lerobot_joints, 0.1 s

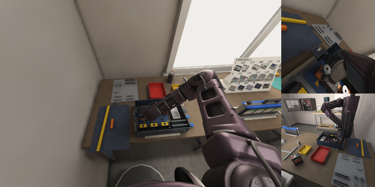R joints 86 33 -134 113 20 -58 114, 455 -99 58, -1 0 -100, 100 7 -1, 26, tips 12 20 104, 20 58 105, 5 59 105, -8 34 48, -18 34 44. Torso joints 760. Base. Head -12 48. Camera 128 -19 659, 65 -14 -74, -21 -98 0
{"j1.pos": 86.2, "j2.pos": 32.5, "j3.pos": -133.8, "j4.pos": 113.5, "j5.pos": 19.9, "j6.pos": -58.2, "j7.pos": 114.4, "grip.pos": 32, "thumb_x.pos": 12.0, "thumb_y.pos": 20.0, "thumb_z.pos": 103.9, "index_x.pos": 19.8, "index_y.pos": 58.4, "index_z.pos": 104.9, "middle_x.pos": 5.2, "middle_y.pos": 58.8, "middle_z.pos": 105.0, "ring_x.pos": -7.8, "ring_y.pos": 34.5, "ring_z.pos": 48.4, "little_x.pos": -18.3, "little_y.pos": 33.6, "little_z.pos": 43.9, "t1.pos": 759.8, "forward.pos": 0.0, "left.pos": 0.0, "turn_left.pos": 0.0, "pan.pos": -12.1, "tilt.pos": 47.9}

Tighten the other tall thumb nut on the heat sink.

{"j1.pos": 84.4, "j2.pos": 40.4, "j3.pos": -130.2, "j4.pos": 110.8, "j5.pos": 16.8, "j6.pos": -38.4, "j7.pos": 88.2, "grip.pos": 34, "thumb_x.pos": 12.0, "thumb_y.pos": 19.0, "thumb_z.pos": 104.0, "index_x.pos": 19.8, "index_y.pos": 59.2, "index_z.pos": 104.9, "middle_x.pos": 5.2, "middle_y.pos": 59.3, "middle_z.pos": 105.0, "ring_x.pos": -7.8, "ring_y.pos": 33.5, "ring_z.pos": 53.4, "little_x.pos": -17.4, "little_y.pos": 32.9, "little_z.pos": 47.1, "t1.pos": 758.8, "forward.pos": 0.0, "left.pos": 0.0, "turn_left.pos": 0.0, "pan.pos": -12.0, "tilt.pos": 48.0}
